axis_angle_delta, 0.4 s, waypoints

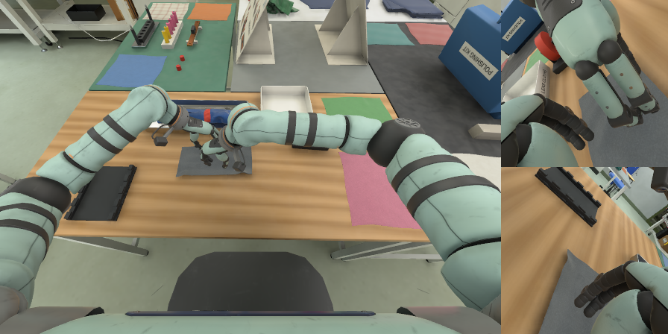R 430 102 874, 0 0 -100, 26 97 0, 33, tips 13 16 104, 18 62 106, 3 62 105. L 500 138 873, 0 0 -100, -25 97 0, 34, tips 13 -16 105, 17 -62 105, 3 -63 105. Base. Head 0 52. Camera 134 1 1349, 51 0 -86, 0 -100 0

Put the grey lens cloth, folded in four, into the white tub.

right position: 0.2 1.9 -1.8; rotation: 0.01 0.00 1.00 15.0; gripper: 3.3; thumb: 0.0 0.0 0.0; index: 0.0 0.0 0.0; middle: 0.0 0.0 0.0
left position: 0.7 -1.7 -1.7; rotation: 0.00 0.00 -1.00 14.7; gripper: 3.4; thumb: 0.0 0.0 0.0; index: 0.0 0.0 0.0; middle: 0.0 0.0 0.0
base: 0.0 0.0 0.0
